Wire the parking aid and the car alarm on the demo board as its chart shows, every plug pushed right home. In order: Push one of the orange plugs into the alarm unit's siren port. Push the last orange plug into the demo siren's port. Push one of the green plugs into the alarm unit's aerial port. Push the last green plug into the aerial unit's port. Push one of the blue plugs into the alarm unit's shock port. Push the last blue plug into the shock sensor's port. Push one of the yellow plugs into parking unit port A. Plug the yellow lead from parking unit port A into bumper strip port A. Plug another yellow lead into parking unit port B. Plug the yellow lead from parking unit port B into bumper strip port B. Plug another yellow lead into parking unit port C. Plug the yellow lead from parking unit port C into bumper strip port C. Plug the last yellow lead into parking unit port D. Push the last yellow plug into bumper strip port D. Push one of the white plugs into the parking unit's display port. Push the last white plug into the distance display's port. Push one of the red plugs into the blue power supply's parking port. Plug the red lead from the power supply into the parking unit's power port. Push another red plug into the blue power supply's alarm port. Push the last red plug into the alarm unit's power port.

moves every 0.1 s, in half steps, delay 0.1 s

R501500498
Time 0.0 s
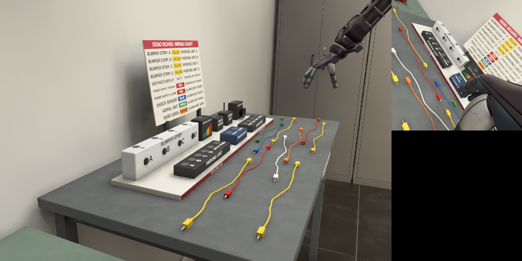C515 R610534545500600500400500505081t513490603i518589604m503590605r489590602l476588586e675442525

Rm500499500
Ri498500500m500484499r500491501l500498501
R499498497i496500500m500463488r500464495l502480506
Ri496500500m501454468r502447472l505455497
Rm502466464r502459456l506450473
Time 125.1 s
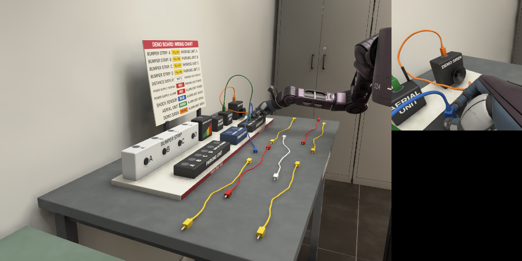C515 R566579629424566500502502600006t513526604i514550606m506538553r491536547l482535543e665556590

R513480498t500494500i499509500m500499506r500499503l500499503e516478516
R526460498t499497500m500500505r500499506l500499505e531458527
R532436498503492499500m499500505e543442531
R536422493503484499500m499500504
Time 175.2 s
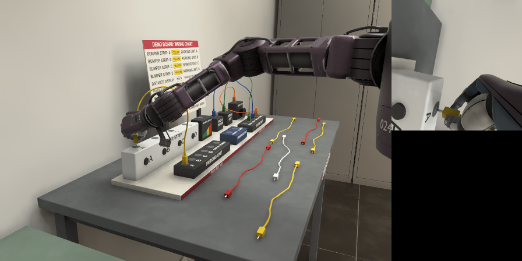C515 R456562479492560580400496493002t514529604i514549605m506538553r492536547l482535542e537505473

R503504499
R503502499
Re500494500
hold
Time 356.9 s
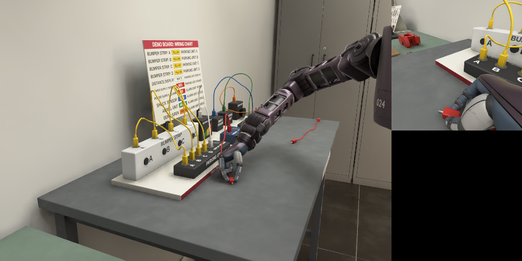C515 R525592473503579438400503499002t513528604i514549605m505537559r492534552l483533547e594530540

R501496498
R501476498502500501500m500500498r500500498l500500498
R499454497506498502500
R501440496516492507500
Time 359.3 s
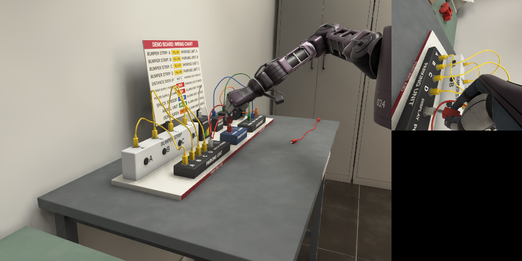C515 R527557520458583537423489437002t513528604i514549605m505538553r491535547l482535543e615493547

R467524544533486515500
R471536539533486515500
R477546532533486515500
R486550518523490512500
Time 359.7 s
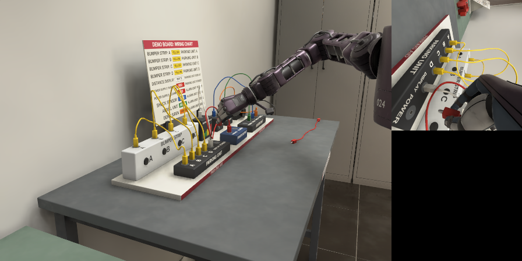C515 R520563530444567550431497427002t513528604i514549605m505538553r491535547l482535543e613499548

R493546508513494506500
R497528501
hold
hold
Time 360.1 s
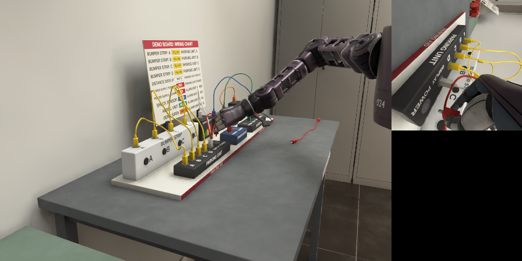C515 R518570532440560553434500425002t513528604i514549605m505538553r491535547l482535543e610504548

hold
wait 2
R501504498499500502500
R503508499497500503500
R503510499495500503500
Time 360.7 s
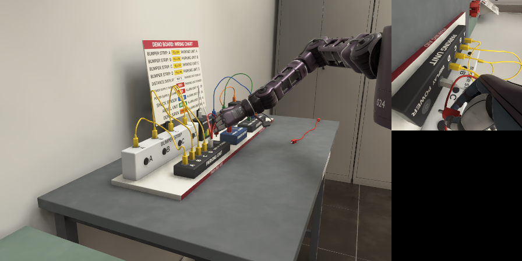C515 R518571532440560553434500425002t513528604i514549605m505538553r491535547l482535543e610504548

R503510499496500501500
R501510498496500501500
R501510498
R501512498
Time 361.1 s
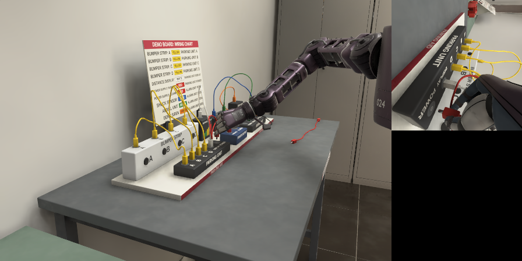C515 R519573532439561550434496425002t513528604i514549605m505538553r491535547l482535543e609505548

R499510497
R499510497
R501508498
R501508498
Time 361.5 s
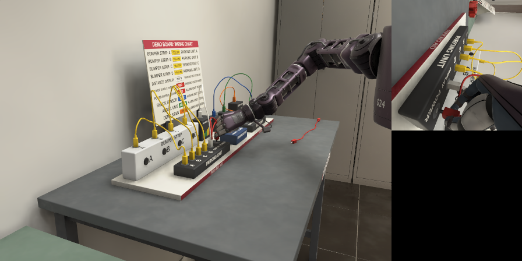C515 R519575532439561550434496425002t513528604i514549605m505538553r491535547l482535543e608506548

R501508498
hold
hold
hold
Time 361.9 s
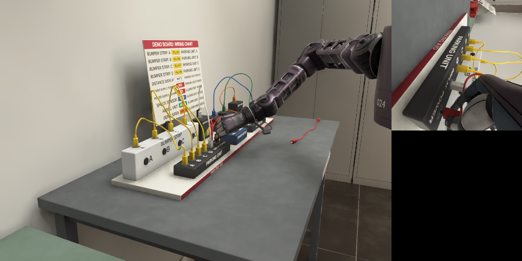C515 R519577532439561550434496425002t512528604i514549605m505538553r491535547l482535543e608507548

R498504499t503515495i502487495r500501500
R500506500t504525489i504477489m500500501l500500501
R499508502t506531484i506471484
R501508503i506471483
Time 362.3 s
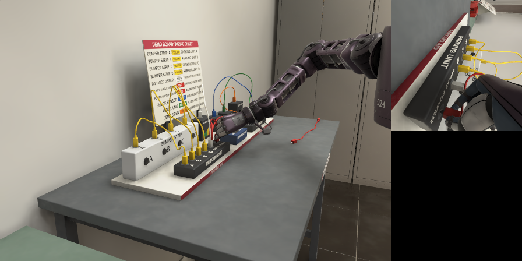C515 R519577532439561550434496425001t512529604i513549605m505538553r491536547l482535543e608507547

R501510504t506530484i506470482m500500499
R503512505l500500499
R501514504
R501516503
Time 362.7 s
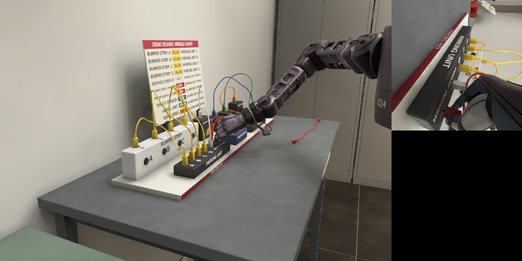C515 R519578532438561550435496425000t512531604i513550605m505538553r491536548l481535543e608507547

R499516502
R501516503
R501516503
R501518503
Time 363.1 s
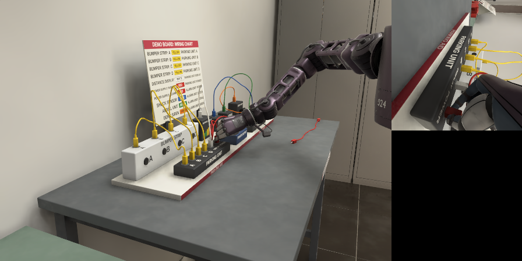C515 R519579532438560550435495425000t511532603i513551605m505538553r491536547l481535543e607508547

R501518503
hold
Rt506528485i507468482r500500499
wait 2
R498506499501500498500t503515494i503482493
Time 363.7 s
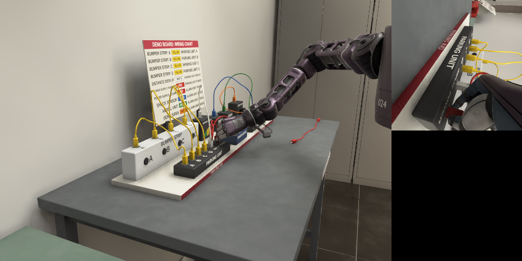C515 R519580532438560550434495425000t509532603i513551605m505538553r491536547l481535542e607509547

R497498495500500500500t501500500i500499500
R496496494t501498500i500502500
R494496494t501496500i500504500
Rt501491500i500508499m500500502r500500501l500500501
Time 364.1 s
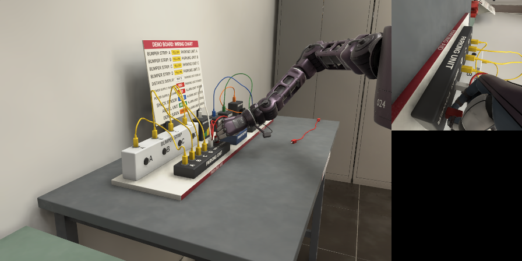C515 R519579532438560550434495425003t510530603i513552606m505538553r491536547l481535542e607508547

R498496493t502490501i500506500m500497504r500498505l500499502
R511484487t502492501m500499505r500499504l501498505
R521466482t502497501m500500505l501499503
R524450478496504499500m500501505r500498503
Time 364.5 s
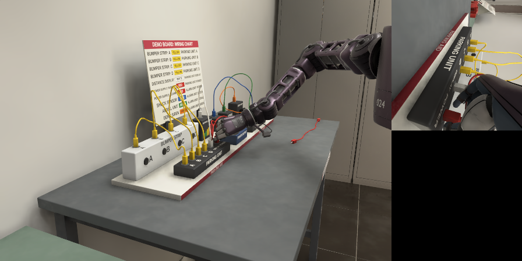C515 R519579531438560550434495425014t511521604i513559605m505536556r491534550l481534544e607508547

R521444482490508499500m500500504r500498503l500500501
R517452487482514498500m500500502
R513464492473518498500m500500501l500500501
R513474498469522498500r500501501l501500501
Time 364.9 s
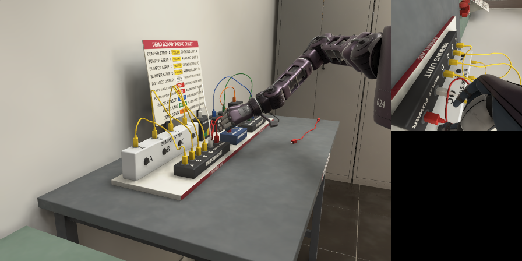C515 R524569528440563549431492428016t513519605i513560606m505536561r492533553l482533547e613501548

R517478499469522498500m500500501l501500501e525488500
R521482501469522498500r500501501l500500501
R524484504469522498500l500500501
R525490506470522496500r500500501l500500501
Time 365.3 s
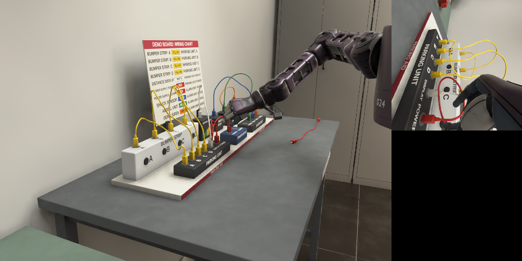C515 R528563527449575542420477444016t513519605i513560606m505536562r492533555l482533548e618498548

R525492506470522496500l500500501
R526494504469522498500
R525492506469522498500
R525494508470522496500l501500501
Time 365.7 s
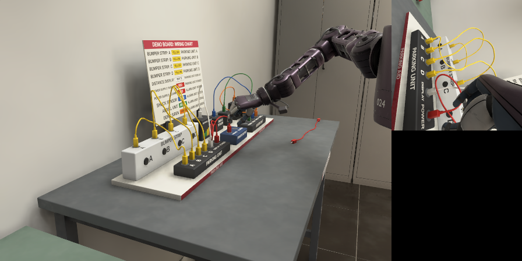C515 R533562528456584533413469462016t513519605i513560606m505536562r492533556l482533549e623495547

R525496508470522496500
R527498507469522498500
R527498507469520498500
R527498509469520498500
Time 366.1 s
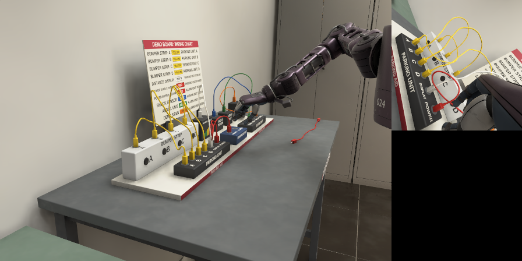C515 R539561530462591518408464486016t513519605i513560606m505536562r492533556l482533550e630493546

R527498509470522496500
R525500508470522496500
R525500508470522496500
R526500511470522496500
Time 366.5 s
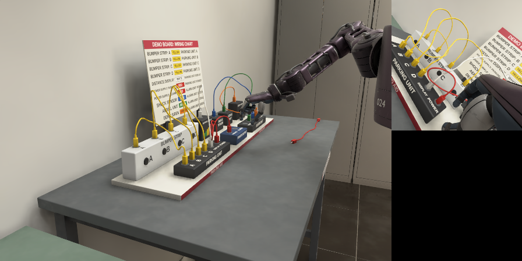C515 R545561531465594503407465508016t513519605i513560606m505536562r492533556l482533550e636492545

R527500509469522498500
R527500509469522498500
R527500509470522496500
R527502509470522496500
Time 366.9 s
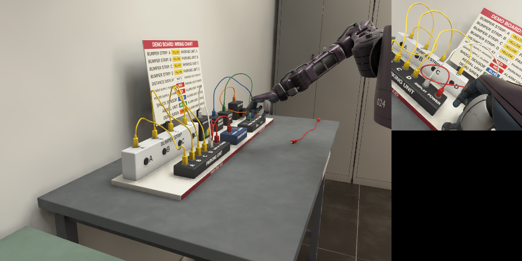C515 R551561533466593487409471531016t513519605i513560606m505536562r492533556l482533550e642491543

R527502509470522496500
R527502509469520498500
R529500509469520498500
R529500509470522496500
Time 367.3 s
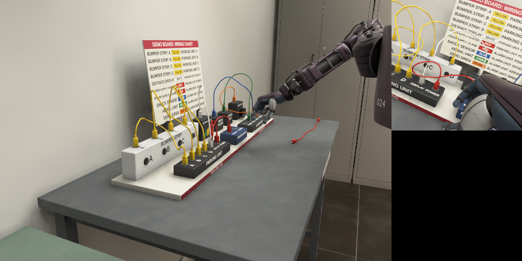C515 R556562535465589472415482550016t513519605i513560606m505536562r492533556l482533550e647490540

R527502509470522496500
R527502509472522497500
R525502506472520497500
R516502503482514498500
